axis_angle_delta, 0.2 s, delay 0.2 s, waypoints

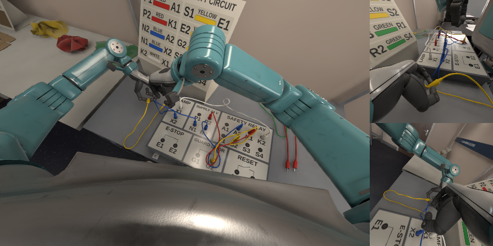R 359 116 1018, -13 10 -99, 56 83 1, 11, tips 18 28 106, 17 66 108, 6 43 74. L 427 215 898, -62 -6 -78, -28 95 16, 1, tips 18 -35 106, 19 -57 107, 7 -45 63. Base. Camera 125 9 1354, 44 6 -90, 14 -99 0

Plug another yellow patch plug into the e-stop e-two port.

right position: 0.0 1.4 0.4; rotation: 0.26 0.33 0.91 2.3; gripper: 1.1; thumb: 0.0 0.0 0.1; index: 0.0 0.0 0.0; middle: 0.0 0.0 0.0
left position: -1.3 0.1 1.1; rotation: -0.09 0.63 0.77 9.9; gripper: 0.0; thumb: 0.1 -0.6 -0.3; index: 0.1 0.6 -0.3; middle: 0.0 0.0 0.0
base: 0.0 0.0 0.0
